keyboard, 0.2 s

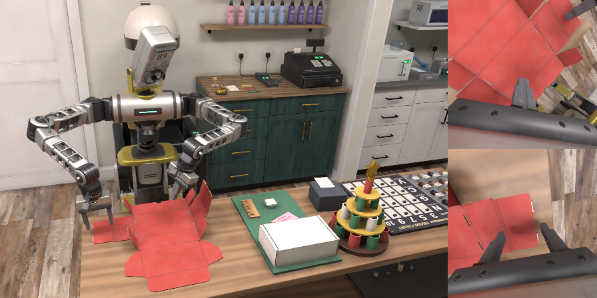R -417 869 1125, 7 100 2, -95 8 -29, 70. L -158 795 1204, -34 94 -3, -72 -24 65, 0. Base. Camera 906, 1 44 90, 100 -3 0

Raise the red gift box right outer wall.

R> a1 f1 L> d1 f10 k3 e7 l2
